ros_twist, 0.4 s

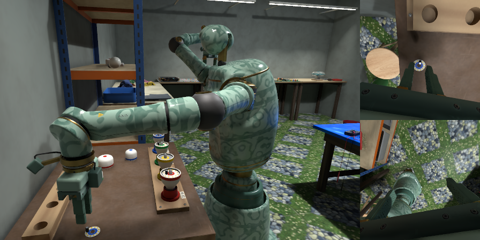R 91 -520 337, 0 1 -100, -68 -73 -1, 110. L 557 565 54, 0 0 -100, -3 -100 0, 24. Base. Camera 357 1023 411, -4 -96 -27, -100 4 2

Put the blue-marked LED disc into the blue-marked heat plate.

right_twist: {linear: {x: 0.000, y: 0.000, z: 0.000}, angular: {x: 0.00, y: 0.00, z: 0.00}}
right_gripper: {position: 0.110}
left_twist: {linear: {x: 0.003, y: 0.000, z: -0.070}, angular: {x: 0.00, y: 0.00, z: 0.00}}
left_gripper: {position: 0.024}
cmd_vel: {linear: {x: 0.000, y: 0.000}, angular: {z: 0.000}}
